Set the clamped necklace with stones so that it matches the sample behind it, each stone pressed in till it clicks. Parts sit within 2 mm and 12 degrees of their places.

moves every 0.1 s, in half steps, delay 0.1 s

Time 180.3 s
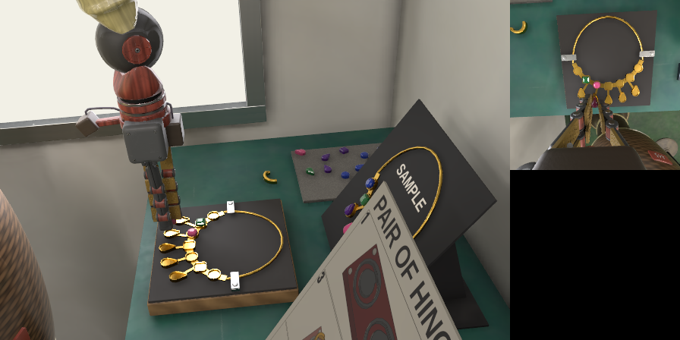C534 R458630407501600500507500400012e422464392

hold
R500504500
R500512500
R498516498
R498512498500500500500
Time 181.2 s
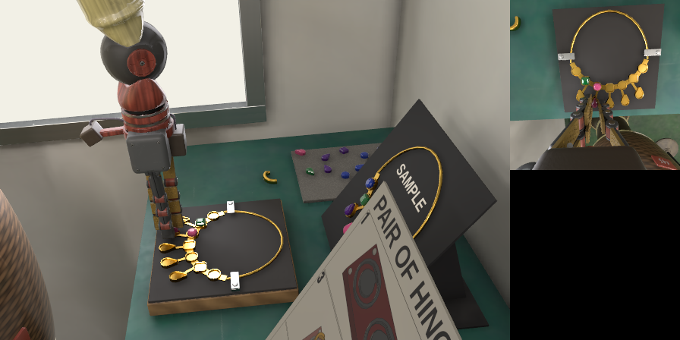C534 R459635407500600500507500400012e426467394

hold
R498498498
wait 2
R498498498500500500506
hold
R498496498
hold
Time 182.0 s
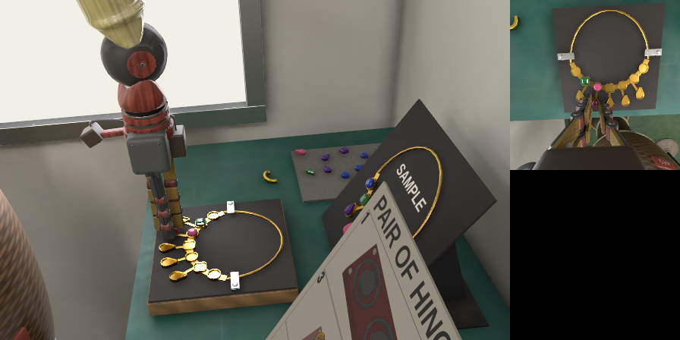C534 R459635407500600500507500400013e426467394

hold
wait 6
R498496500
R498490500
R498480500
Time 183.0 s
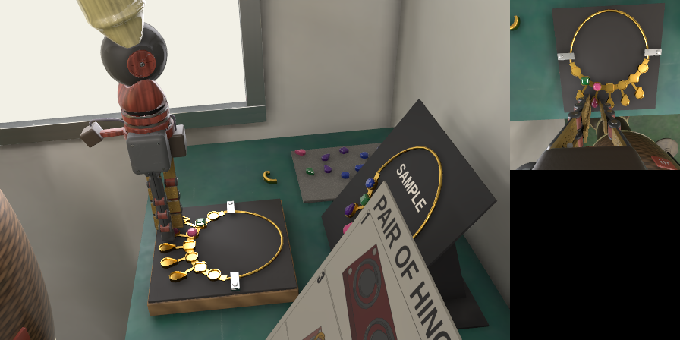C534 R459635407500600500507500400019e426467394

R498480500
R498488500
hold
hold
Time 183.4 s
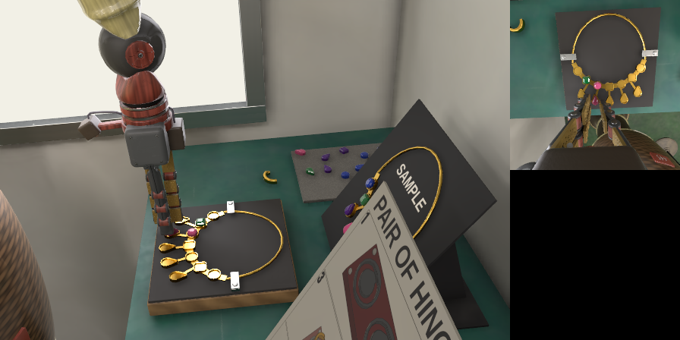C534 R458632408500600500507500400019e424465393

R500496500500500500482
R498496498
hold
hold
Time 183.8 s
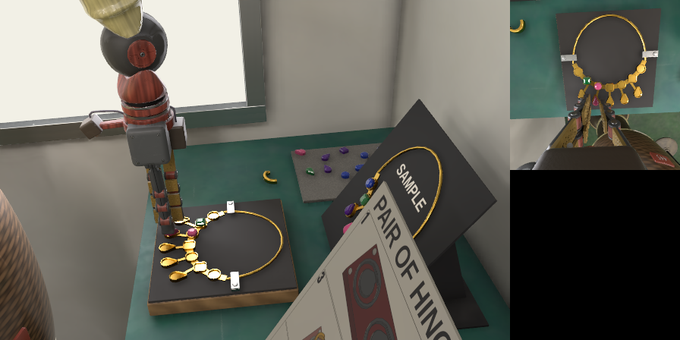C534 R459632408500600500507500400019e424465393

hold
hold
hold
hold
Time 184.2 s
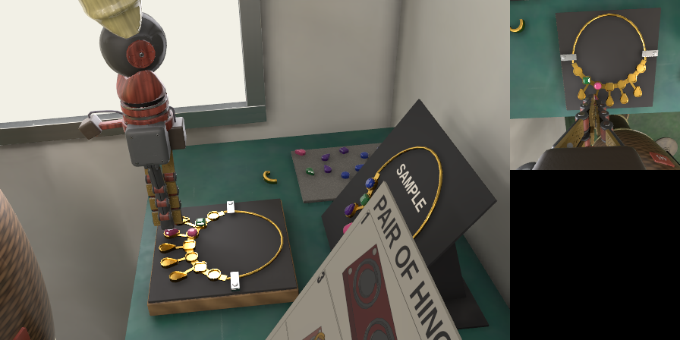C534 R459632408500600500507500400000e424465393

R498500500
R498504502
R498510502
R498512500
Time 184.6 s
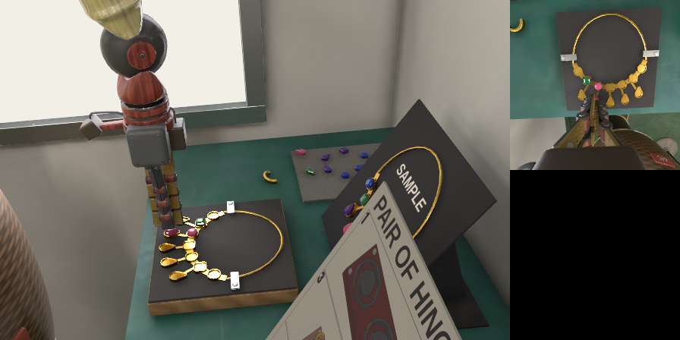C534 R459633408500600500507500400000e424466393

R495512497
R495512497
R495514497
hold
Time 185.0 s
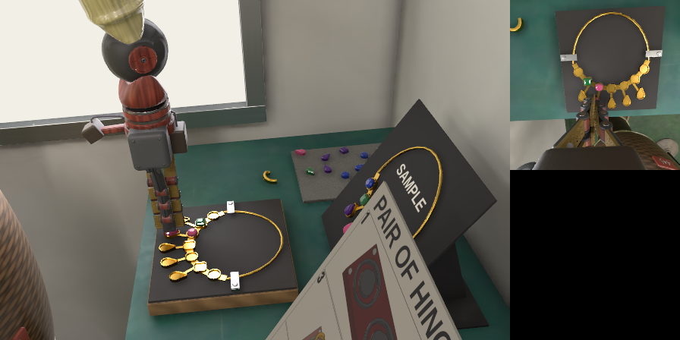C534 R459634408500600500507500400000e426467394

hold
hold
R495498497500500500522
R500484500500498500500
R524470513502490500500
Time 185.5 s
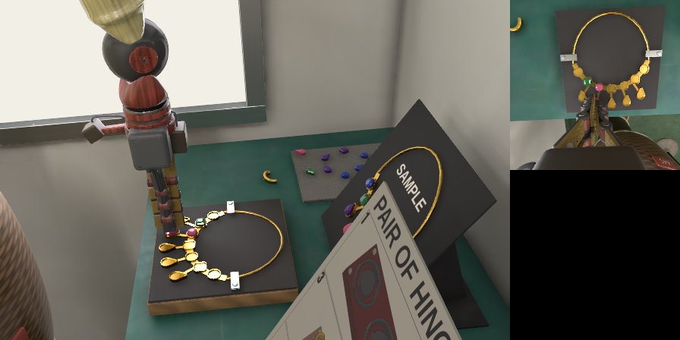C534 R459634408500600499507499400000e426467394

R554464529502480500500
R584476544500474500500
R601490557500470500500
R610498561500468500500
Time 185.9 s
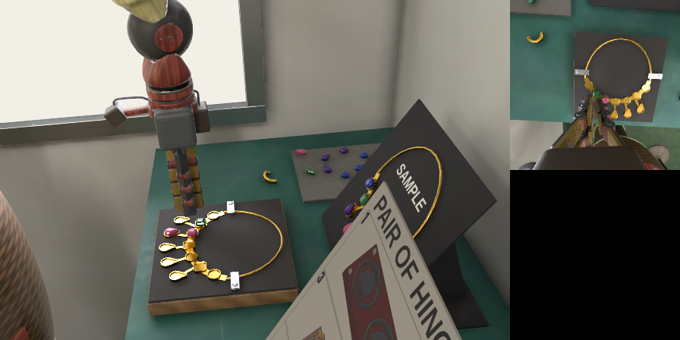C534 R470629414500600500520500402009e427466395

R610496559500466500500
R608496557502466498500
R608494557502468498500
R606496558502468498500
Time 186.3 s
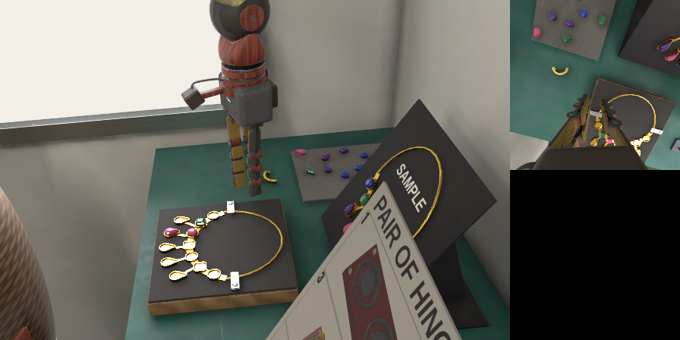C534 R494629427499600499543500410022e438475401

R608496559502468498500
R608498559502468498500
R606498558502468498500
R589504547502472498500
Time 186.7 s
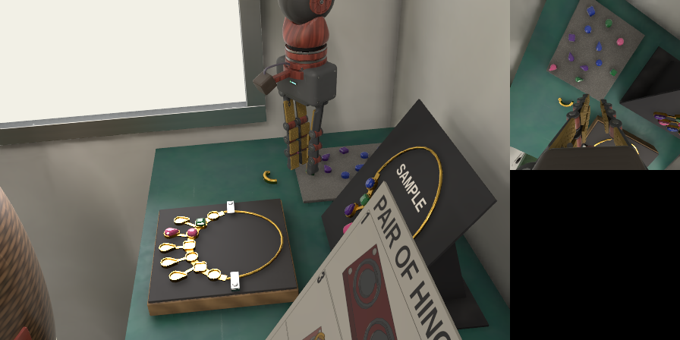C534 R518629440499600499563500423022e450487408

R566510536502478498500
R537516520502486498500
R516516509502492498500
R502508502
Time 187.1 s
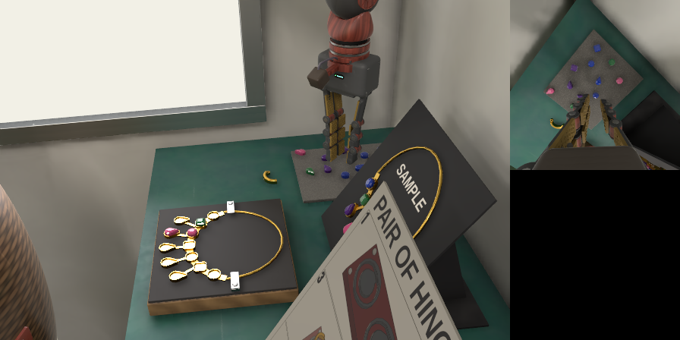C534 R534632449499600499576500435022e458499412

hold
hold
hold
R498514498
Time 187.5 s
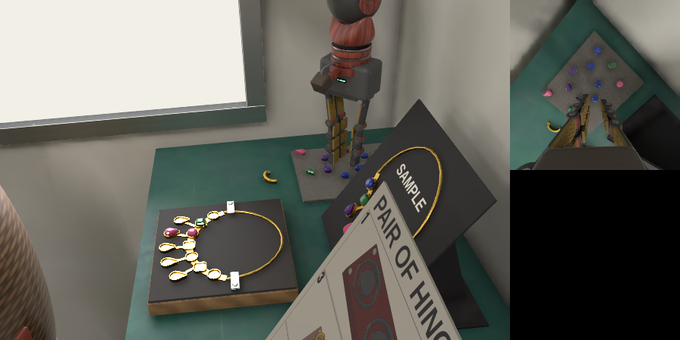C534 R534633449500600500577500436022e458500413

R498528498
R497534497
R500526498
R498514498
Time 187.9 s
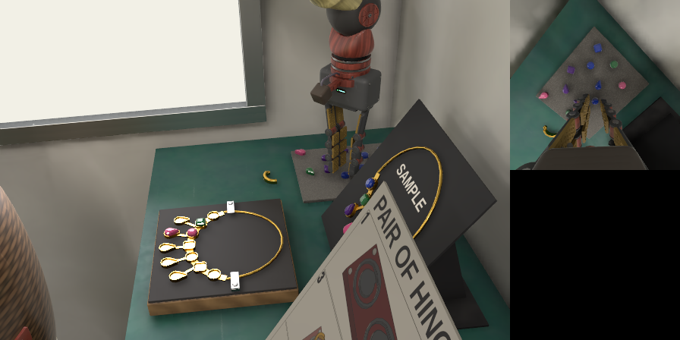C534 R534639449499600500576500436022e460503413

R496506499500500498489
hold
hold
Re516508507
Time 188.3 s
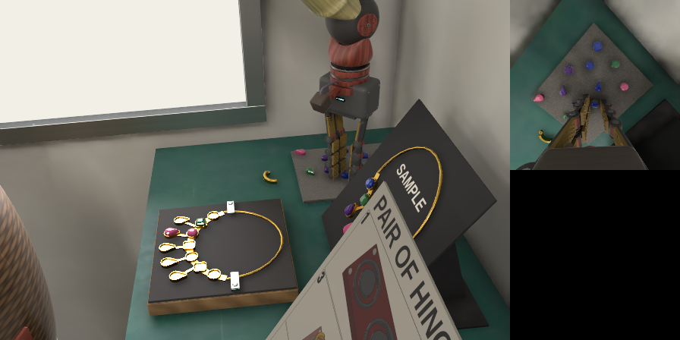C534 R534642449500600499576500435022e460505414

hold
hold
hold
hold
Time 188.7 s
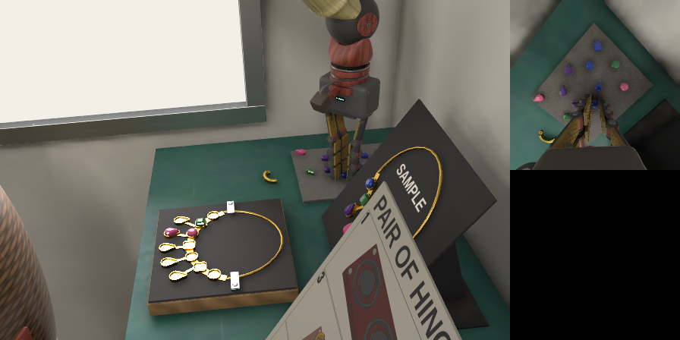C534 R534642449500600499576500436014e461504414

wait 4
R498482498
R495464497
R481442490502504500500
R460434478500510500500
R432446462500512500500
